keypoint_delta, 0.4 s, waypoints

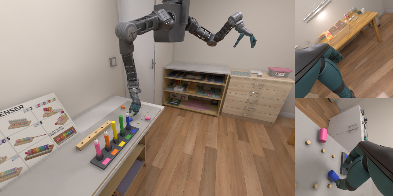R -113 499 799, -42 85 -32, 60 -1 -80, 20, tips 15 22 124, 15 71 126, 6 44 74, -10 40 66. L 755 93 1118, 0 100 0, -81 0 59, 96, tips 15 12 123, 21 -106 124, 4 -106 125, -13 -107 122. Base. Camera 570, -1 43 90, 100 1 0

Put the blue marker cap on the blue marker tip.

R492544490502498490499498499t500500500i500500500m500500500r500500500 L500500500 B500500500
